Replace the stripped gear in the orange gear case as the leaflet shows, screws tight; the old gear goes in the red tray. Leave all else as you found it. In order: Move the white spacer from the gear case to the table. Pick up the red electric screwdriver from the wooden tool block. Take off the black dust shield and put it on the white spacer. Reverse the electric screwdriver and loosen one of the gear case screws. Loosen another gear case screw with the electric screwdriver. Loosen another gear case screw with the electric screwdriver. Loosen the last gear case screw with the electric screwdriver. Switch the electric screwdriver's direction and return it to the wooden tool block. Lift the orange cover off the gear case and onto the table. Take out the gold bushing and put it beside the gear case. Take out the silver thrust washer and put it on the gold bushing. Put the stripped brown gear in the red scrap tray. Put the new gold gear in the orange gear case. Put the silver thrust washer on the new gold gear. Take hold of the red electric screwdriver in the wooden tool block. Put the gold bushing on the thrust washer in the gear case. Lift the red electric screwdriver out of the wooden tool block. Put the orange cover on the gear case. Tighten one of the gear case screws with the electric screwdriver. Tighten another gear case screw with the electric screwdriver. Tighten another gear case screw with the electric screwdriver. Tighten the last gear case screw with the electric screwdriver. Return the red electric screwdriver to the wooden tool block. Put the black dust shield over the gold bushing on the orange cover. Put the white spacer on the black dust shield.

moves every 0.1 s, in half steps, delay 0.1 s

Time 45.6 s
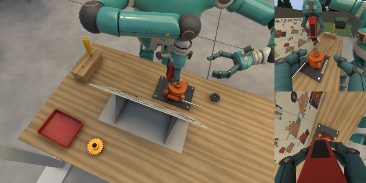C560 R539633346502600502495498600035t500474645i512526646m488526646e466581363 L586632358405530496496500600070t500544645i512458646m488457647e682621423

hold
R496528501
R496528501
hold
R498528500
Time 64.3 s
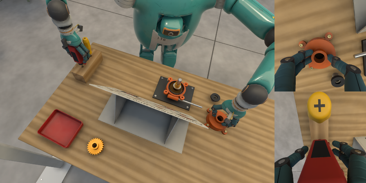C560 R430648381502600497593497463062t500460645i512539647m488539647e413573454 L601672312500600500426500567038t500527645i512473647m488471647e645604373

Li500490500m500490500
Li500491500
R500482500 L500482500i500494500m500497500
R500460500 L496456502t500499500i500498500m500501500
R500438500 L482440514t500495500i500504500m500510500
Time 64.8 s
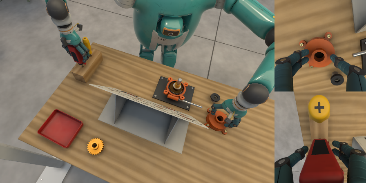C560 R430645381502600498593497463062t500460645i512540647m488539647e413573454 L601670312500600500426500567056t500535645i512462647m488461647e645603373

R500424502 L462442533i500509500m500510500
R502418502 L442450548t500495500i500505500m500505500
R500418500 L430458555i500505500m500504500
R500432500e495506491 L427462558i500501500m500502500
R500450500 L427462560t500495499i500504499m500505499
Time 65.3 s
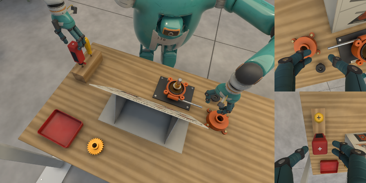C560 R430624381502600497593497463062t500460645i512540647m488539647e413573455 L587656324500600499426500567043t500529645i512469647m488470647e645596374

R500472500 L425460562t500499500i500501500m500501500
L425464562t500501500i500503500
L425464560
L425468560
L427474560
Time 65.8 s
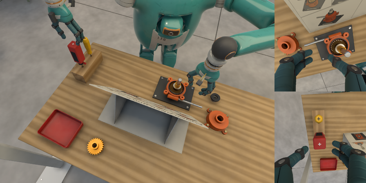C560 R430619381502600498593497463062t500460645i512540647m488539647e413574454 L567646341500600500426500567040t500529645i512472646m488472647e638591371

L429484559
L445510545502502500500
L469538526
L487558510e491524493
L496564502t500499500i500501500m500502500
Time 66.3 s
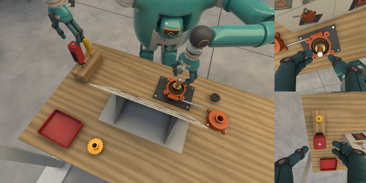C560 R430619381502600498593497463062t500460645i512540647m488539647e413574454 L553648353500600500426500568040t500529645i512472646m488472647e627591367

R500498500 L500558500t500496500i500505500m500505500
L500548500
L500532500t500496500i500505500m500505500
Lt500496500i500505500m500505500
Lt500496500i500505500m500505500
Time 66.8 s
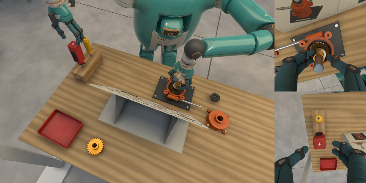C560 R430619381502600497593497463062t500460645i512540647m488539647e413574454 L553661353500600501427500568030t500525645i512477646m488477647e627598366

Lt500496500i500505500m500505500
Lt500496500i500505500m500505500
Lt500496501i500499500m500501500
Lt500496501i500499500
Lt500498499i500504499m500504499
Lt500495497i500508497m500508497
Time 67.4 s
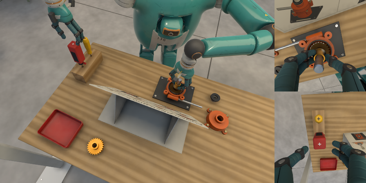C560 R430619381502600498593497463062t500460645i512540647m488539647e413574454 L553661353500600501427500568022t500519646i512480647m488481647e627598366

L500480500t500491495i500511496m500511496
L500450500t500491496i500510497
L498430502
L500428502
L510440503
